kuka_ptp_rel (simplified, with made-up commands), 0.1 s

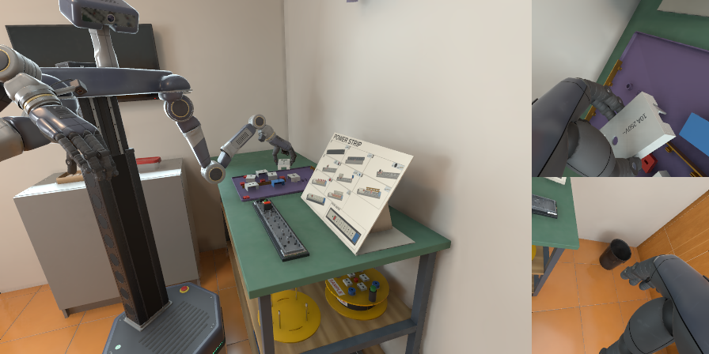R joints 85 81 -43 134 94 -100 35, 322 -260 313, 0 0 -100, 98 17 0, 96, tips 15 -12 123, 21 106 124, 4 106 125, -13 107 122, -28 104 102. L joints 55 23 3 103 9 -88 -34, 350 564 103, -9 19 -98, -91 -43 0, 49, tips 15 -14 124, 24 -79 125, 6 -79 125, -10 -43 56, -22 -42 51. Torso joints 560. Base. Camera 911 -516 454, -50 80 -33, 86 51 -6

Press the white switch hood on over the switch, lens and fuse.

L: PTP_REL {A1 0.46, A2 0.09, A3 -0.03, A4 0.12, A5 2.77, A6 -1.52, A7 -3.44}
L: GRIP(35.0)
